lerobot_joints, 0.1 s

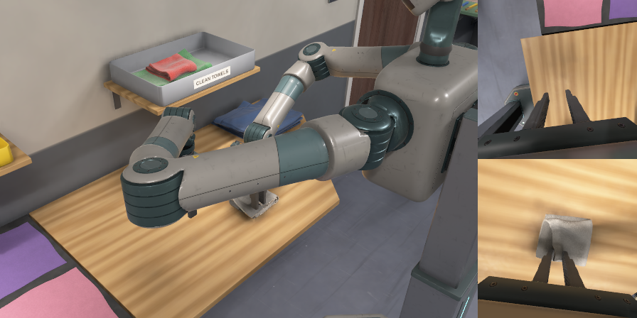R joints 79 1 -114 96 -104 70 -80, 472 81 34, 1 -5 -100, 0 -100 5, 25. L joints 96 73 -106 125 85 -81 -37, 459 397 213, 0 0 -100, 100 0 0, 43. Torso joints 807. Base. Camera -295 1004 1015, 56 -61 -56, -73 -68 0
{"right_j1.pos": 79.3, "right_j2.pos": 1.0, "right_j3.pos": -114.0, "right_j4.pos": 96.0, "right_j5.pos": -104.3, "right_j6.pos": 70.5, "right_j7.pos": -80.0, "right_grip.pos": 20, "left_j1.pos": 95.9, "left_j2.pos": 72.8, "left_j3.pos": -105.6, "left_j4.pos": 125.4, "left_j5.pos": 85.4, "left_j6.pos": -80.8, "left_j7.pos": -37.4, "left_grip.pos": 33, "t1.pos": 807.4, "forward.pos": 0.0, "left.pos": 0.0, "turn_left.pos": 0.0}

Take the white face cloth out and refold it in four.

{"right_j1.pos": 79.4, "right_j2.pos": 1.4, "right_j3.pos": -114.0, "right_j4.pos": 96.4, "right_j5.pos": -104.3, "right_j6.pos": 70.5, "right_j7.pos": -80.0, "right_grip.pos": 15, "left_j1.pos": 95.9, "left_j2.pos": 72.8, "left_j3.pos": -105.6, "left_j4.pos": 125.4, "left_j5.pos": 85.4, "left_j6.pos": -80.8, "left_j7.pos": -37.4, "left_grip.pos": 33, "t1.pos": 807.4, "forward.pos": 0.1, "left.pos": 0.0, "turn_left.pos": 0.0}
